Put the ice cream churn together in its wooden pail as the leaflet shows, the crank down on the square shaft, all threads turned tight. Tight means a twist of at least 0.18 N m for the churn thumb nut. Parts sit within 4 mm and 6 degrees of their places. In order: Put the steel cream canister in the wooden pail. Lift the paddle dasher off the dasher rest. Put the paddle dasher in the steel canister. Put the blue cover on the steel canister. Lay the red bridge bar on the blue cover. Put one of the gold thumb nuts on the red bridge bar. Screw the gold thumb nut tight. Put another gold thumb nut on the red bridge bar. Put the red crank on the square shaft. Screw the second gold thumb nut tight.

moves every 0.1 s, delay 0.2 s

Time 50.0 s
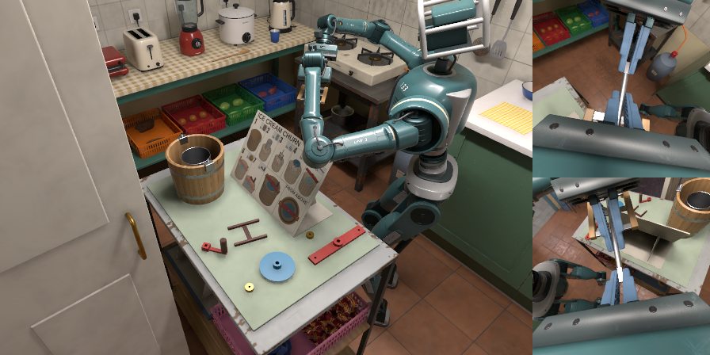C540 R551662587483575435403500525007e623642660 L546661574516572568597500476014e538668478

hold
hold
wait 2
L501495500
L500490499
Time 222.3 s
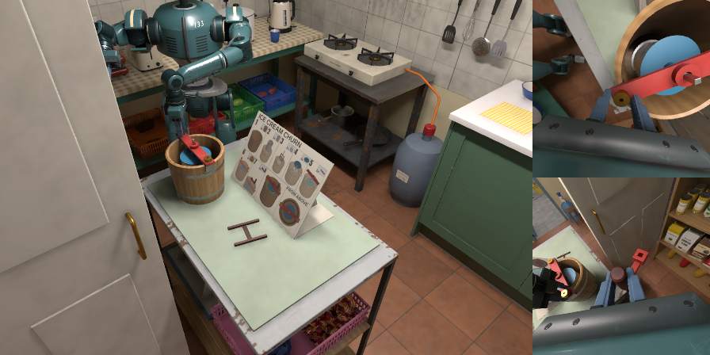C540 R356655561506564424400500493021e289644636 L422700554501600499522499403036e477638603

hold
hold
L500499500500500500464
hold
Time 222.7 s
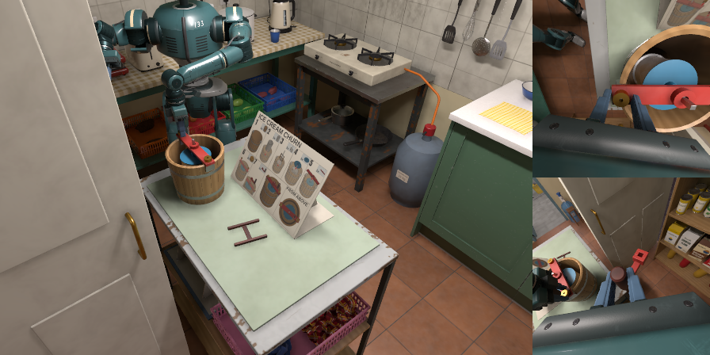C540 R356655561506564424400500493021e289644636 L422700554501600499539499408036e477638603

hold
hold
hold
hold
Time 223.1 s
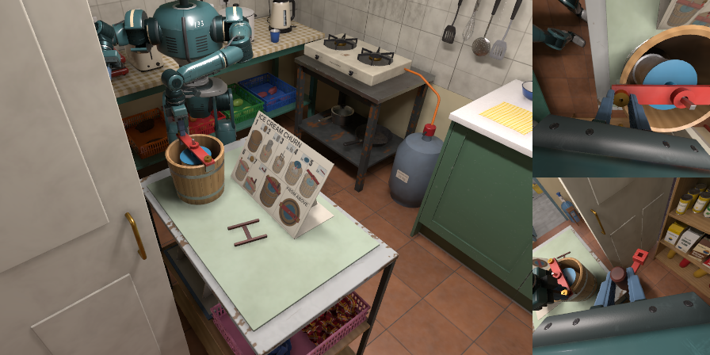C540 R356655561506564424400500493021e289644636 L422700554501600499539499408025e477638603

L500500500500513500500
L500500500500535500500
L500500500500550500500
L500500500500554500500
L500500500500555500500
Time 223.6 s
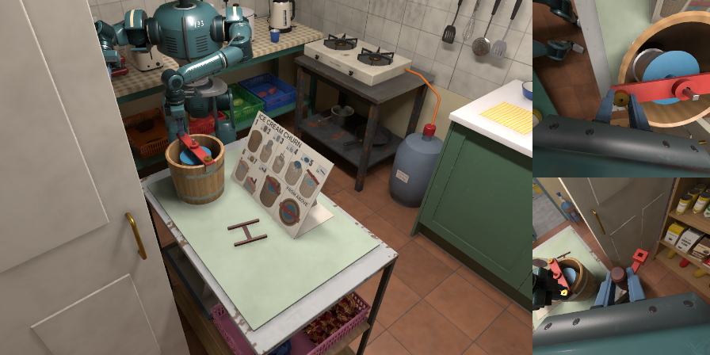C540 R356655561506564424400500493021e289644636 L422700554501600499516499401025e477638603

L500500501500555500500
L500500501500554500500
L500500501500554500500
L500500501500555500500
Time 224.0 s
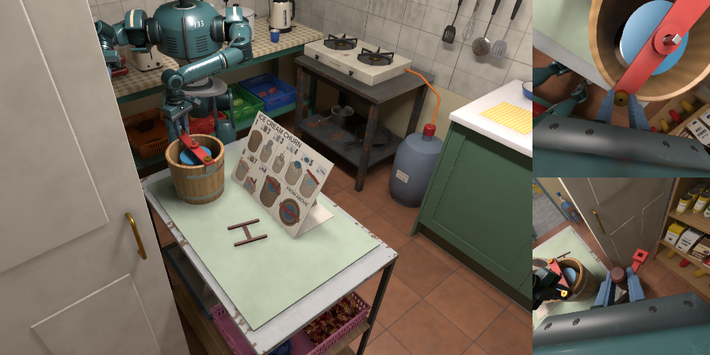C540 R355655561506564424400500493021e289644636 L422700554501600499438500422024e477639603

L500500501500555500500
L500500501500555500500
L500500501500555500500
L501500501501555500500
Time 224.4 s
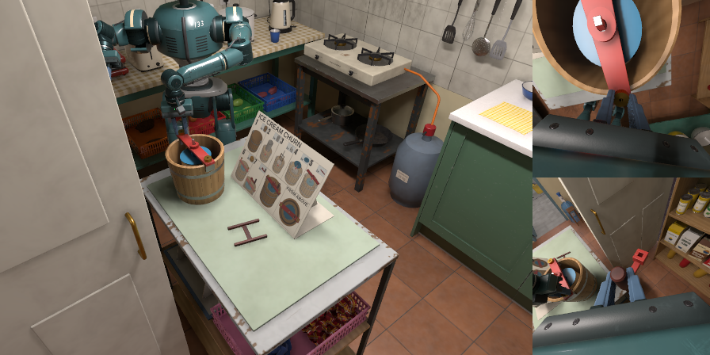C540 R355655561506564424400500493021e289644636 L422700554501600498400502503024e477640603

L501500501501555500500
L501500501500555500500
L501500501500555500500
L501500501500554500500
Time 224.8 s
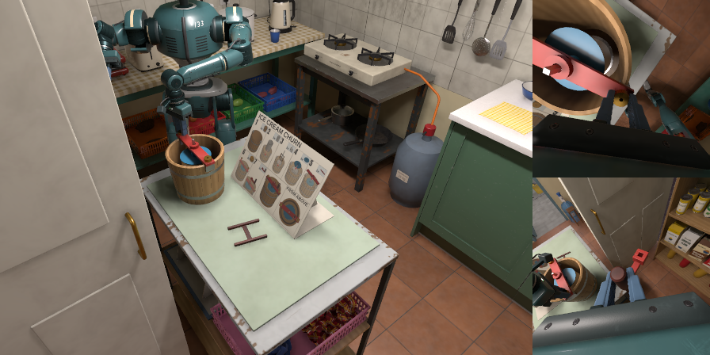C540 R355655561506564424400500493021e289644636 L422700554501600498435502576024e478641603

L501500500500554500500
L501500500500555500500
L501500500500555500500
L501500500500555500500
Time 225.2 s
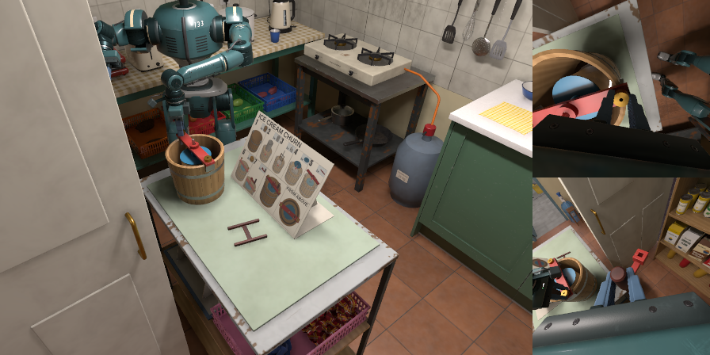C540 R355655561506564424400500493021e289644636 L421700554501600498512501599024e478642603

L501500500500555500500
L501500500500554500500
L501500500500554500500
L501500500500555500500
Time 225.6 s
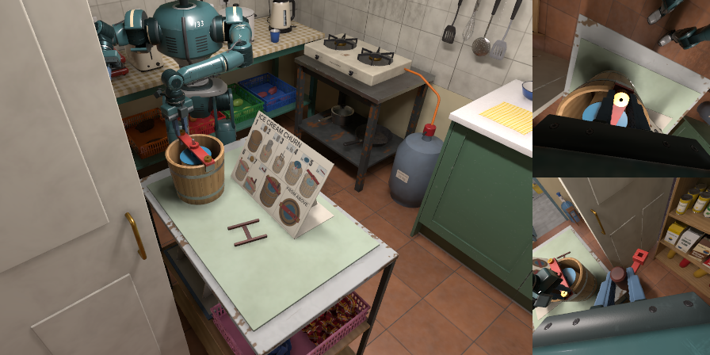C540 R355655561506564424400500493021e289644636 L422700554501600499576500565024e478642603

L501500500500555500500
L501500500500555500500
L500500500500555500500
L500500500500542500500
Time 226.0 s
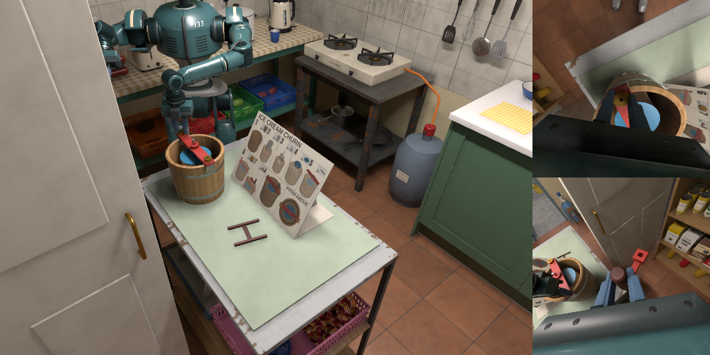C540 R355655561506564424400500493021e289644636 L422700554501600499598499478024e478643603

L500500500500520500500
hold
L500500500500501500500
hold
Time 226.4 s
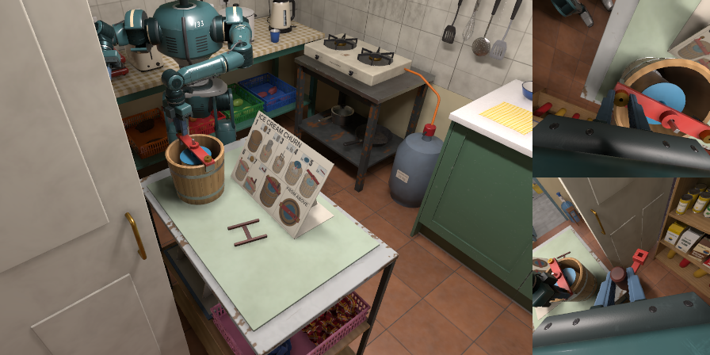C540 R356655561506564424400500493021e289644636 L422700554501600499576498435024e478643603

hold
L500500500500500500511
hold
hold
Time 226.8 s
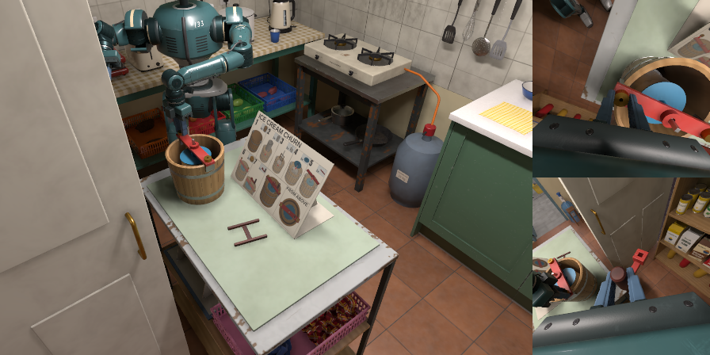C540 R356655561506564424400500493021e289644636 L422700554501600499576498435026e478643603

hold
L500500500500487500500
L500500500500465500500e498495499
L500500500500451500500
